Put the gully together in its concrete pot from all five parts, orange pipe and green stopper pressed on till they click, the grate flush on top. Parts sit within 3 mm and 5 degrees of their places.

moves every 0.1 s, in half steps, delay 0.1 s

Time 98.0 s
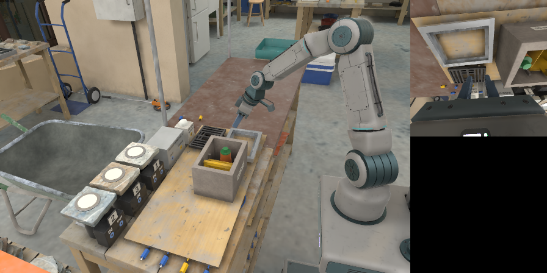C535 R525677527458590514466499406028e601573470

R539536592
R538544590501498502500
R535550585503498503500
R530558571
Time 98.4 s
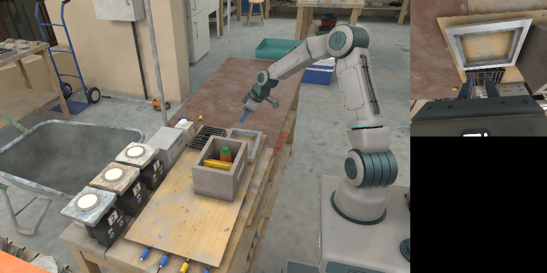C535 R534685547457589515467499406028e606582483

R523560555501500502500
R513550532
R506534516
R501516502
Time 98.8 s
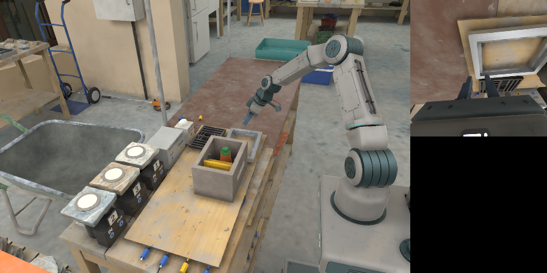C535 R539697559455588515468500405028e609593494

hold
hold
R500498500
hold
hold
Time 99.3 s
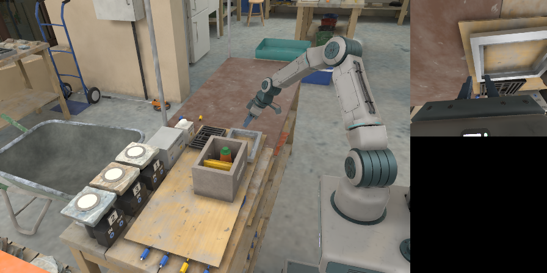C535 R539699559455588515467500405028e609594495

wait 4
R500516500
R500532500502500500500
R500542500
R502542500
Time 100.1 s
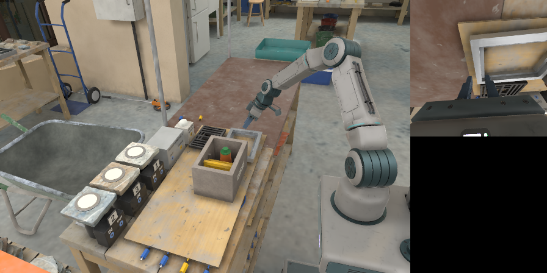C535 R539702559455588516467500405028e609596497

R500536500
R500526500
R500512500
hold
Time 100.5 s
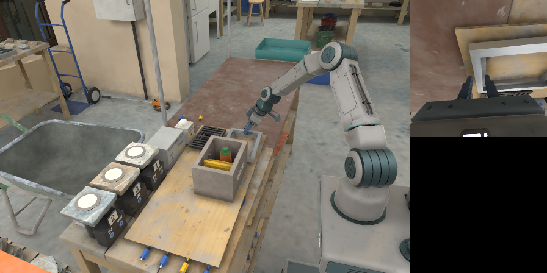C535 R539709559455588516467501405028e608600500

hold
hold
R500500500500500500472
hold
hold
